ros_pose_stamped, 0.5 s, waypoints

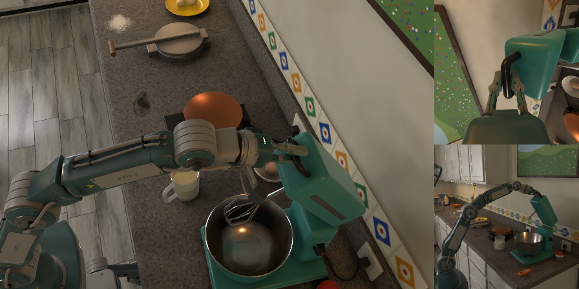R 686 -152 509, 93 -17 -33, -33 3 -94, 13. Base. Camera 414 -500 1123, 18 55 -81, 95 -31 0
pose: {position: {x: 0.6863, y: -0.1518, z: 0.5092}, orientation: {x: -0.531, y: 0.620, z: -0.450, w: 0.362}}
gripper: {position: 0.0130}
base: {forward: 0.0000, left: 0.0000, turn_left: 0.000}

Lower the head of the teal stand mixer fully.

pose: {position: {x: 0.6645, y: -0.1494, z: 0.4970}, orientation: {x: -0.533, y: 0.623, z: -0.446, w: 0.360}}
gripper: {position: 0.0000}
base: {forward: -0.0001, left: 0.0000, turn_left: 0.000}
